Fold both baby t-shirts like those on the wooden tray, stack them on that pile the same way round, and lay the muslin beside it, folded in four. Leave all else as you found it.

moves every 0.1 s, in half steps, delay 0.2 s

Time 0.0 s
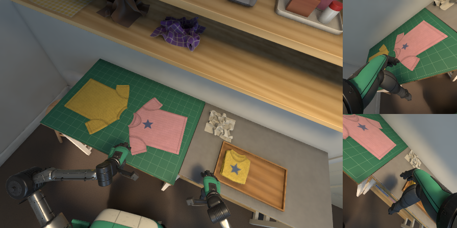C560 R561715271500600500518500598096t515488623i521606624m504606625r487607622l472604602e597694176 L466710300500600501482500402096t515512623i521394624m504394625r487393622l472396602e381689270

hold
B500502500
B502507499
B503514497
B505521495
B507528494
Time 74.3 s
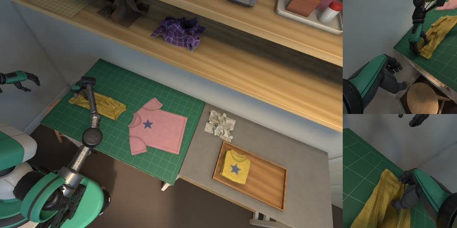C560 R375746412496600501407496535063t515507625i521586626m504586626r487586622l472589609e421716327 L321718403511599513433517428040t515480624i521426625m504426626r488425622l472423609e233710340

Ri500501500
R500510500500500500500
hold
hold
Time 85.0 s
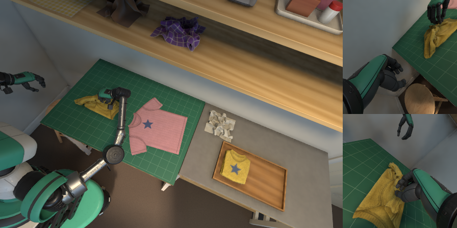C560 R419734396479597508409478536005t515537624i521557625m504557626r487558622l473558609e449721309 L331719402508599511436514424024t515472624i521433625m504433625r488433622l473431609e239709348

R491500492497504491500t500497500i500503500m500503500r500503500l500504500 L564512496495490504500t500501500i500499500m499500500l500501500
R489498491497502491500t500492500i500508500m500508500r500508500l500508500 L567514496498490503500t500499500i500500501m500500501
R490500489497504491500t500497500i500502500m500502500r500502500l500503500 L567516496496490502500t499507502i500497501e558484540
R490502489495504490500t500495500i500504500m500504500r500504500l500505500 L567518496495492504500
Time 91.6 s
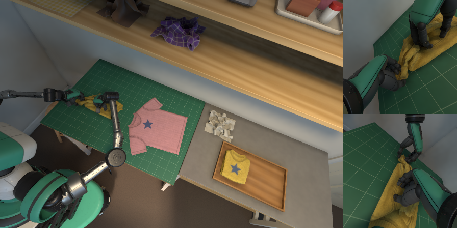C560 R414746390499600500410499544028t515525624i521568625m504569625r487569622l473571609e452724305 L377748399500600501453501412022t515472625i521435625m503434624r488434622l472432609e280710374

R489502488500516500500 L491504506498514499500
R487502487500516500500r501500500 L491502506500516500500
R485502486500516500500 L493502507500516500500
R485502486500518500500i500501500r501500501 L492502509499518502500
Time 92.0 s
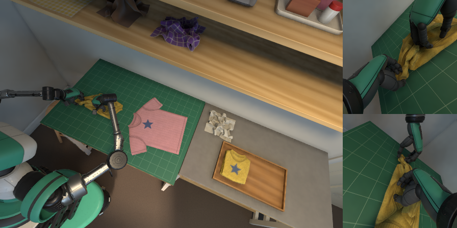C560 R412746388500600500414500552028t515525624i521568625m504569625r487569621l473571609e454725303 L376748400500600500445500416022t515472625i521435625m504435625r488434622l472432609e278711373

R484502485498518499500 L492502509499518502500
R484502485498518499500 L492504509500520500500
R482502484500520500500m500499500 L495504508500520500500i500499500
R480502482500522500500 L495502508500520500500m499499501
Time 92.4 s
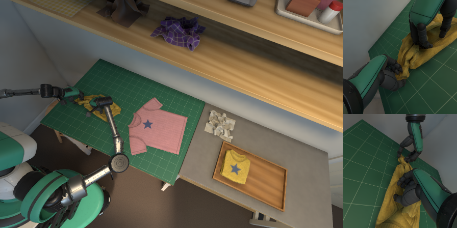C560 R409746385500600500422500562028t515525624i521568625m504569625r488569622l473571609e457726299 L375748402500600500435500424021t515472625i521436625m504435625r488434622l472432609e275712373

R481502481500522500500 L497502508500522500500
R481502481500522500500 L497504508500522500500
R480504482500522500500i501501500 L497502508500522500500i499498501
R480502482499522502500 L497502508500524500500m500497501
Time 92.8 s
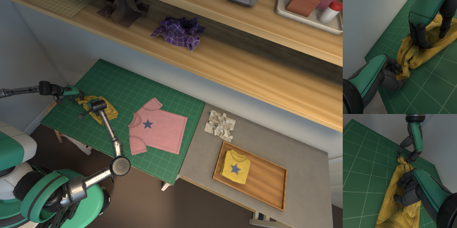C560 R405746382500600501433500574028t515525624i521568625m504568625r488569622l473571609e459726295 L374748403500600500424500435021t515472625i521436625m504436625r488434622l472432609e273713372

R480502480499524502500 L500504507498524499500
R478504479498524499500r499501500 L501504506500524500500i500499500
R478504479498524499500t500500501m501500500 L502504504500526500500m500497501
R479502481500526500500i500499500 L505504503500526500500i501499500
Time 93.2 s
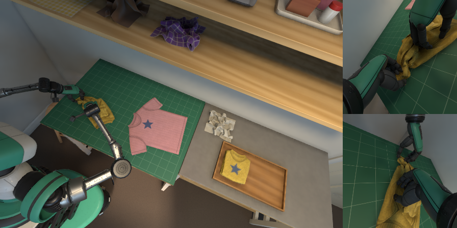C560 R401746378500600501446499584028t515525624i522569625m504568625r488569622l473571609e461726292 L374748404500600500414500449022t517472625i520435626m504436625r488434622l472432609e272714372

R479502481500526500500 L505502503500526500500t497499499
R478502479499524502500 L506504502500526500500t496498499
R478504479497524501500 L508504503501526498500t495498499
R479504481498526499500m499500499r501499500 L509502501501526498500m500497500
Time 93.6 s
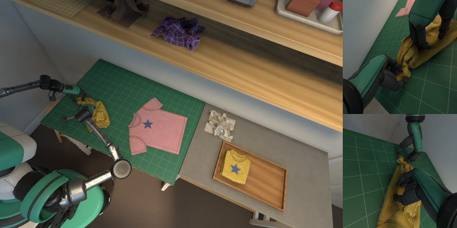C560 R396746373500600501463499593027t514526625i521568625m505568625r487570622l473571609e461726292 L374748404500600500406500466024t518473625i521434626m504435625r488434622l472432609e273715372

R479502481500526500500t502499499i499500500 L508504498500526500500t495497499
R480502480500524500500 L509504497500526500500t495496499
R480504480500524500500 L510502495500526500500t496497499i500501499r500501500l500501500
R479502481498524499500m500500501 L512502493501524498500t499494499i500503499m500501500r500506500l500506500
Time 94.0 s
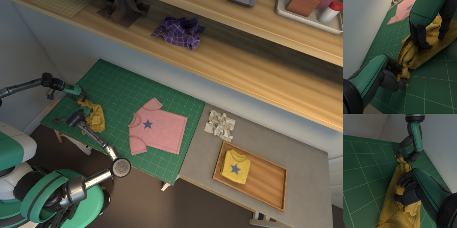C560 R392746369500600501480499598027t514526624i521568625m504568625r488569622l473571609e460725293 L376749403500600500401500483025t516474624i521434626m504433625r488434622l472432609e275717373

R477502480497524501500t501498501 L513502492501524498500t501491498i500505499m500502500
R480502480499524502500t501501500i500499500m500501500r500496500l500496500 L512502489500524500500t501486496i500506498m500503499l500504500
R481502481500522500500t501506499i500496499m500499499r500494500l500494500 L513502487500524500500t501488497i500505499
R481502481498522499500t501509498i500495499m500498499 L513502487498522499500t500494499i500501500r500501500l500501500
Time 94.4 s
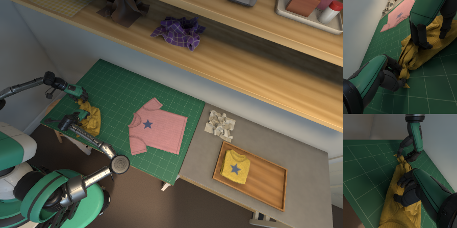C560 R387747365500600501498499600028t515526624i520568625m504568625r488569622l473571609e459725297 L378749402500600500400500501017t516469624i521439624m504436624r488439622l472437609e278718373

R480502482498522499500t500505499 L513502487498522499500t499499500i500499501m500499501
R482502484500520500500t500501500i500498500m500499500 L514502485500522500500t499499500i500498501r500501500l500502500
R484502485500520500500t500498501r500498500l500499500 L513502484501522498500t499500500i500498501r500502500
R485502483500518500500t500497501i501500500m500500501l500498500 L514502483501520498500t499500500i500498501
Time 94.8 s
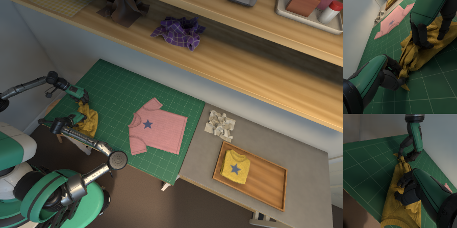C560 R384747361501600501514499599018t515533623i520565625m504567624r488564622l473565609e455724301 L380749399500600499401500516012t517467623i521441624m504438623r488440622l472438609e282719374

R485502486500518500500r500498500 L511504483500518500500i500498501
R485502486498518499500 L511504483499518502500t499498500
R485504486498516499500t500498501m500499500r500498500 L511504483500518500500t499498500
R487502487500514500500t500497501 L511504483498516499500
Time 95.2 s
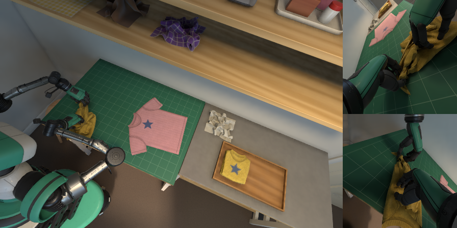C560 R380747358501600501527498596020t515531623i521565625m504567625r488563622l473564609e452724306 L382749396500600500405500530017t516471624i521441624m504439624r488442622l472440609e285720375

R489502488499514502500 L512504482498516499500m500498502l500501500
R492504490497512501500l500499500 L510502485500512500500
R496504495 L505502492500508500500
Lr500501500
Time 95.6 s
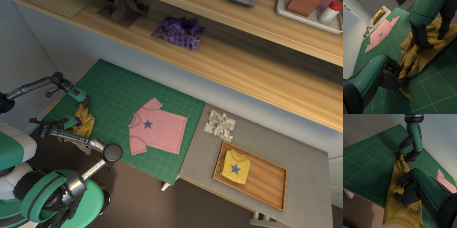C560 R378747356501600501538499593020t514530624i521565625m504567625r488561622l473563609e448724310 L384749393501600499409501540018t516473625i521441625m504440624r488442622l472440609e288720375

Lm500497501l500501500
hold
R502502497500500500500 L508504495
R504504493500504500500 L514502493500506500500
R507504490500508500500 L520502487500510500500
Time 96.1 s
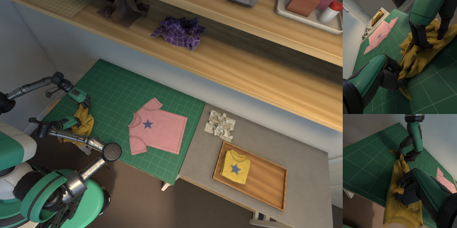C560 R377747355501600501539499592020t514530624i521565625m504567625r488561622l473563609e447724311 L384749393501600499409501542018t516473625i521441625m504440624r488443622l472441609e289721375

R508504488499510502500 L527504484500512500500
R510504488499512502500 L531504482500512500500
R511504486498514499500 L532504480500514500500
R513504484498514499500 L533504479498516499500
